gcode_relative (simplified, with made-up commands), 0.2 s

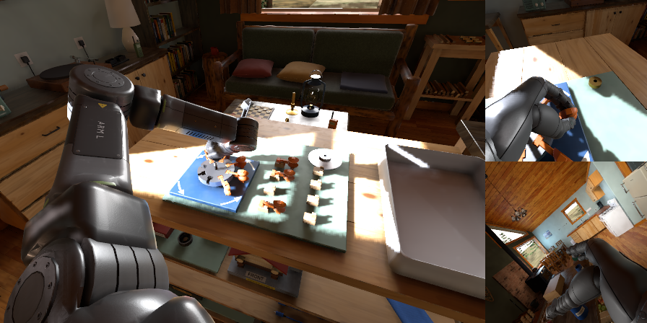R 363 -353 601, 100 3 -9, 5 -97 23, 96, tips 15 -12 123, 21 106 124, 4 106 125, -13 107 122, -28 104 102. L 433 583 60, 46 27 -84, 52 -85 1, 9, tips 15 -34 124, 23 -57 126, 6 -58 126, -10 -43 56, -22 -41 51. Base. Head 49 38. Camera 75 66 534, 49 59 -64, 75 -66 -4

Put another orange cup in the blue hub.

T2 G91 G1 X0.1 Y0.0 Z-0.3 A0.0 B0.0 C0.0 S9.9
T2 M100 (thumb) -0.9 6.2 1.6
T2 M100 (index) 0.5 -4.6 1.0
T2 M100 (middle) 0.2 -4.6 1.1
